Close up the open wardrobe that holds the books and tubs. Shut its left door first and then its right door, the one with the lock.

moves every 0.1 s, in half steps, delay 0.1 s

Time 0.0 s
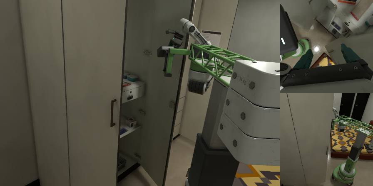C521 R558563631467594509482484597094e642563638

hold
R499516499497500500500
R497540497493500499500
R493570496489500497500e506544514
R489594489483500497500e509562517
R484610485480500497500e506578520
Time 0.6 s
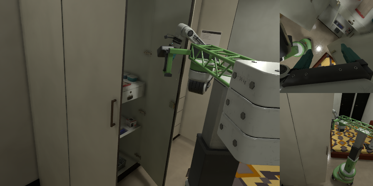C521 R556577630469595501482493598094e643572641

R482618482479500499500e501586518
R477618477476500499500e500592517
R477618475475500500500e500600511
R477618475475500503500
R479614473473502504500e501612496
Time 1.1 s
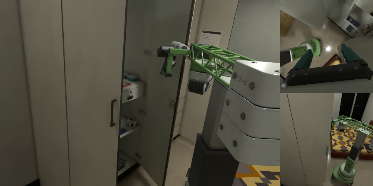C521 R551610624469593480482515597094e643598644

R477610469472502506500e503612486
R477612469472502506500e501620476
R474610466470502507500e496622467
R473606462472502509500e496622456
R467604456475502509500e491616452
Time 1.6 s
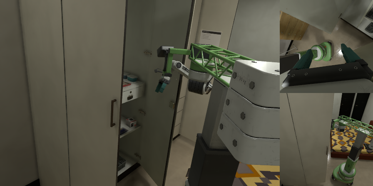C521 R544640615463582456482540590094e642631637

R463600449476502507500e483606449
R456592439479502504500e474592452
R450584431483500503500
R445576422490500501500
R442568417494500500500
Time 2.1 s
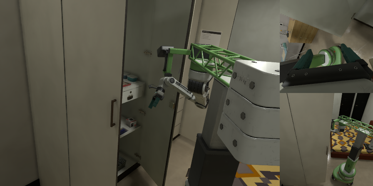C521 R531665598459571442480555581094e634655625

R439556411497498500500
R437548407499498499500
R442540403503498497500
R444532400506500497500
R450526397508500497500
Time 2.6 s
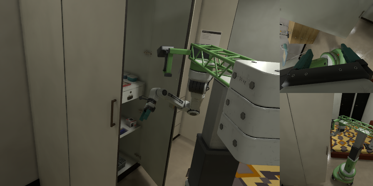C521 R515678572462572442480555581094e616667619

R453522394510502499500e419538465
R459516394513504501500e419540454
R464512394513504501500e421538447
R468510393514506503500e422534440
R473512391516508504500e425530431
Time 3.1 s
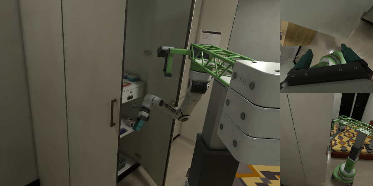C521 R504682543461578451482546587094e594677607

R475512391516508507500e432528424
R478512394517510508500e437526418
R481514400517512508500e446520415
R483518401517512511500e454514418
R483522407516512513500
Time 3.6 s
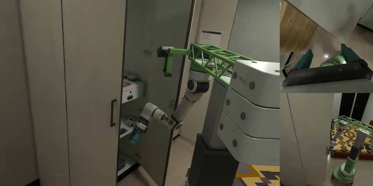C521 R498687514452581468488530594094e577683585

R480526412516514513500
R471528424517516514500
R460530432518516513500
R447534442520520511500
R435536452521522510500
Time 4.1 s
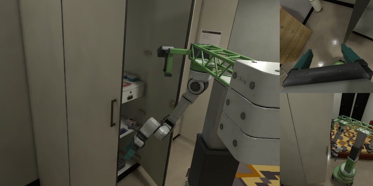C521 R490695494440579490500513599094e560680570

R423536469523524508500
R414534490525528506500
R410532512525530503500
R410530532525530500500
R415528548524530498500
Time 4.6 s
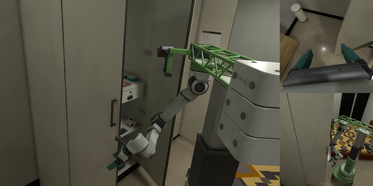C521 R469705492439575524525490596094e541667554

R422524555524528498500
R438518551518522499500
R455512540513516499500
R475506526507510499500
R489502511503504500500
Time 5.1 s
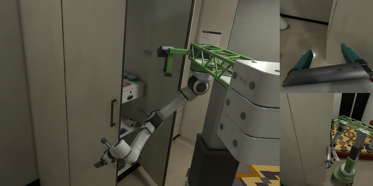C521 R454709504446571546542475587094e534659545

R497500503
hold
hold
R511498517
R523500531
R528502542500502497500
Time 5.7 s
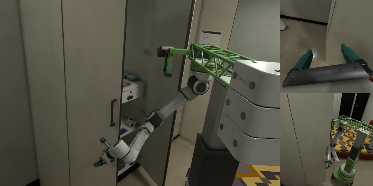C521 R456709506446570546543475587094e535662550

R528500548
R531498554499502499500
R533500563500502497500
R531500568499502499500
R531500573500502497500
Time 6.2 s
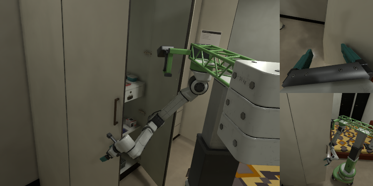C521 R464709520448572546543475587094e543670564

R531500582499502496500
R530498589499504496500
R529498596
R524498600500504497500
R522496603499504496500
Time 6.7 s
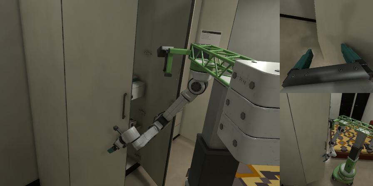C521 R472709543451574546544475586094e558677579

R517496605
R512498605499502499500
R508498606499504499500e543504548
R500496607499504499500e534498548
R493496612499502499500
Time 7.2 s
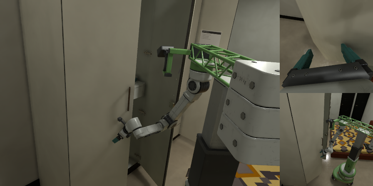C521 R475709569453576546545476586094e570680589

R488496612
R481496610499500501500
R475496605499498504500
R472496602499498504500
R468496592
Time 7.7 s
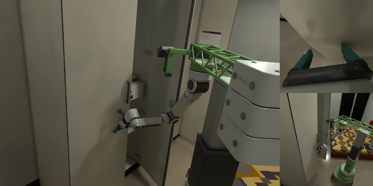C521 R470708601452576544545478587094e577676604

R466496582497498503500
R465496572499496504500
R465496567499498504500
R465498558499498504500
R465496552499498504500
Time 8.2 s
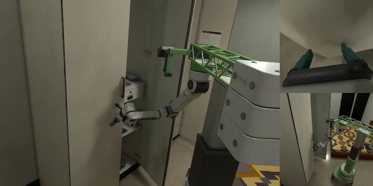C521 R461707622449575542544481588094e573669613

R468496547500498503500
R469496543500496503500
R469498537499496504500
R472498534
R473498530499498501500
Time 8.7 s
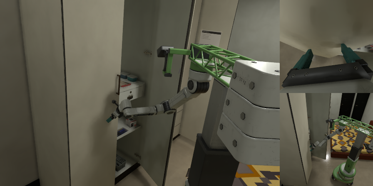C521 R452707634446574540542483589094e568663617

R476498527500498503500
R479496524
R483498517499498501500
R490498507
R499498504
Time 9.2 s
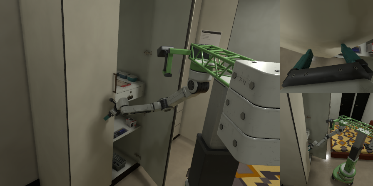C521 R447706640444574539541484590094e564660619

hold
hold
R524502496499500501500
R551504488494500503500
R578502484489500506500
R596500480484498507500
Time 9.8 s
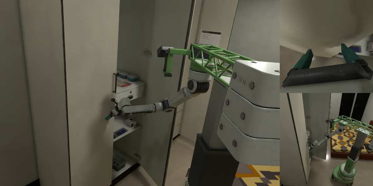C521 R454707639443574536541487590094e575665619

R607498477483498506500
R612498478483498503500e612546461
R612498478483496503500e610538457
R610494480483496503500
R610492483483496503500
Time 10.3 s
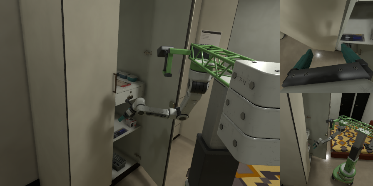C521 R483706633438575524539504592094e605676609

R612494484483496500500
R614494484484496499500
R619494483484496499500e620470487
R623494481484496501500e624460482
R623494481484498501500e629448478
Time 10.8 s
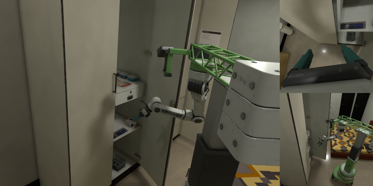C521 R513703629436576511536517592094e637671604

R626496481486500500500e626438473
R627496482489500500500e623428461
R629496484489502500500e619422451
R629496484490506501500e613408449
R629498487492508500500e609384459
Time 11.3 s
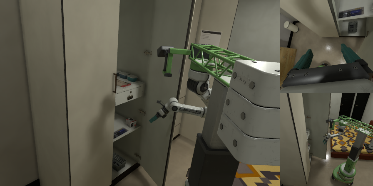C521 R547702624435576504537528589094e669651592

R630496491493510499500
R629494498496516499500
R627496505497520497500e565402421
R625496519499524496500e548414423
R622498533500528494500
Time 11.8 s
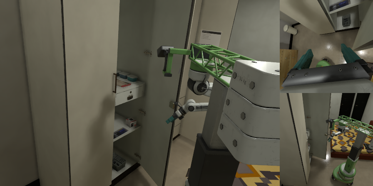C521 R582700623436577510550531581094e689623574

R615504552503530494500
R605512567506532494500
R595520583507528496500e501498479
R582528593508524497500e496514504
R561536606510522499500e490532530
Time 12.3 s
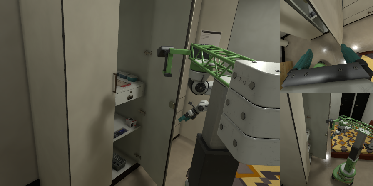C521 R610703641445578530571525566094e691616567

R536544612508518500500e482552547
R499548612508510503500e471570561
R467550608510506504500e461580568
R444550596509504506500e452584568
R434546581507502507500
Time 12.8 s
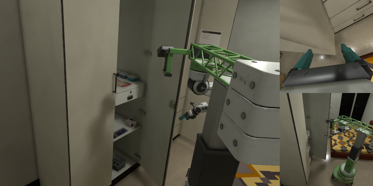C521 R613716670447574542578522559094e683632584

R442536558506500506500
R458524540504500504500e470528541
R477512520e485510524
Re493506507
hold
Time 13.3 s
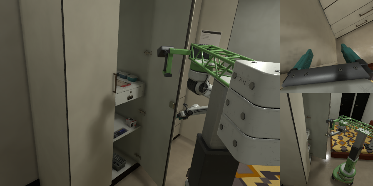C521 R602723682444570545577524559094e676639593

R499500499
hold
hold
R482498490500498500500
R465498479
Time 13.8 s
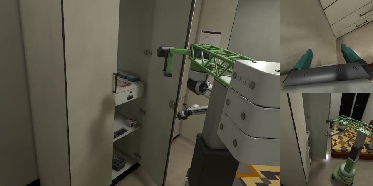C521 R602723682444570545577523559094e676641593

R455498475499498499500
R452500475497496500500
R443500472497496500500
R432500469497496500500
R428500471497496500500
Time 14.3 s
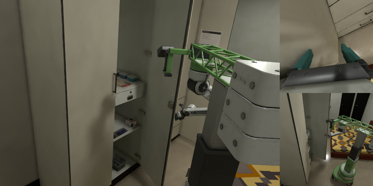C521 R589723675444571542576524561094e672649589

R425500473496496501500e467544496
R415498472496496501500
R405498474497496500500
R397496476496494499500
R392496481496494499500e436544527
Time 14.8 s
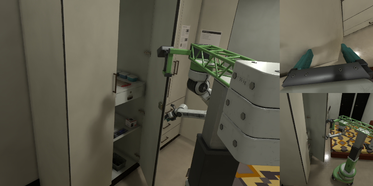C521 R566723668443573537573525563094e660661591

R390494486497496500500e428546524
R391494491497496500500e424542529
R393494498e420536533
R394496502500496500500e417530533
R398494509e418524534
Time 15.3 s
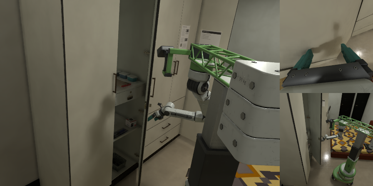C521 R537722665442575533571526565094e639671600

R404494512e420518536
R414494516e424512534
R421494517501500499500e431504533
R428496522503500500500e437498533
R435496523e442492533
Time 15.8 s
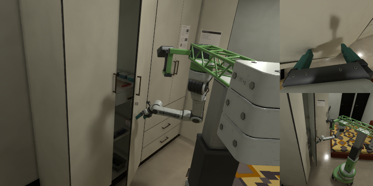C521 R513720669442575532570525567094e619674609

R441494523503500500500
R445494524
R449496526503502500500
R453496524
R455494523
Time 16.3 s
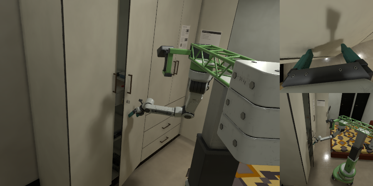C521 R497720675443575534571524566094e606670618

R459494521501502501500
R462496521503502500500
R465496521
R469496520
R475496520503500500500
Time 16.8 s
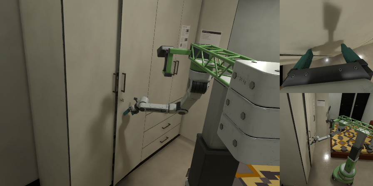C521 R487719682443574535571523566094e595665624

R477498514
R482496513501502501500
R490498507
hold
hold
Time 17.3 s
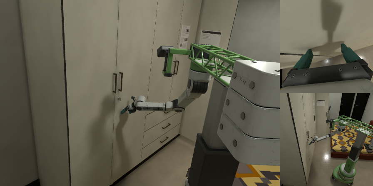C521 R482718685443574537572523566094e591663625

R514492489
R531486474
R549482462
R559478454
R565476452
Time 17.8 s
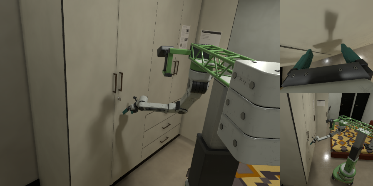C521 R490715679443574537572523566094e602668620

R561476453
R548480463
R532486473
R517494486
hold
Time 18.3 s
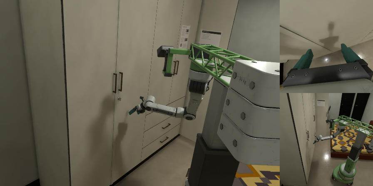C521 R502710669443573537572523566094e613673612

hold
hold
hold
hold
hold
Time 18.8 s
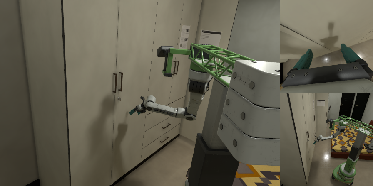C521 R503710669443574537572523566094e613673613

hold
hold
hold
hold
hold
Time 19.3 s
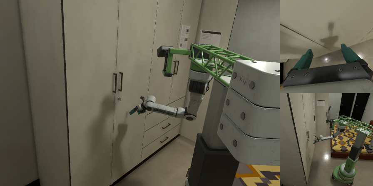C521 R503710669443574537572523566094e613673613

done
